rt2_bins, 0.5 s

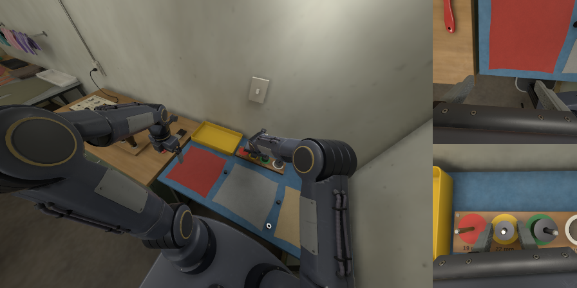R 591 80 873, 42 4 -90, 9 -100 0, 42. L 282 396 1026, 0 0 -100, 0 -100 0, 110. Base. Camera 42 38 1541, 58 31 -76, 47 -88 0

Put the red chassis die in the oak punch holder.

0 136 110 177 128 128 126 158 128 128 128 128 128 128 0 128 128 128
